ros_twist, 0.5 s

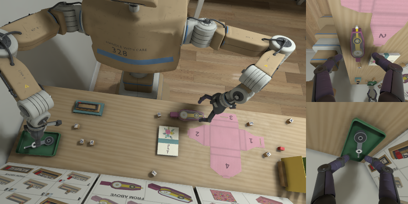R 489 -380 891, 19 -41 -89, 91 41 1, 38, tips 0 -28 146, 0 27 146. L 281 343 891, 2 -40 -92, 100 6 0, 76, tips 0 47 146, 0 -46 146. Base. Camera 594 113 1693, -38 -1 -92, -11 99 4

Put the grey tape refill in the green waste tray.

right_twist: {linear: {x: -0.115, y: 0.086, z: 0.084}, angular: {x: 0.00, y: 0.00, z: 0.00}}
right_gripper: {position: 0.046}
right_thumb: {thumb_x: 0.000, thumb_y: 0.000, thumb_z: 0.000}
right_index: {index_x: 0.000, index_y: 0.000, index_z: 0.000}
left_twist: {linear: {x: -0.001, y: 0.001, z: 0.000}, angular: {x: 0.00, y: 0.00, z: 0.00}}
left_gripper: {position: 0.077}
left_thumb: {thumb_x: 0.000, thumb_y: 0.000, thumb_z: 0.000}
left_index: {index_x: 0.000, index_y: 0.000, index_z: 0.000}
cmd_vel: {linear: {x: 0.000, y: 0.000}, angular: {z: 0.000}}
